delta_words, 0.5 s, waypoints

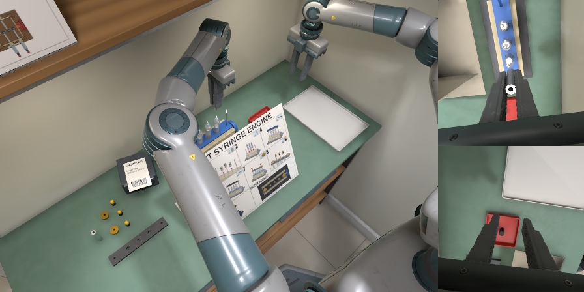R 287 758 830, 0 100 0, 64 0 -77, 38. L -11 742 677, 0 100 -1, -65 1 76, 13. Base. Camera 977, 0 83 56, 100 0 0

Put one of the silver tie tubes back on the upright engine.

R right 0 L right 39 up 2 away 27 tipaway 0 close 5 B500500500
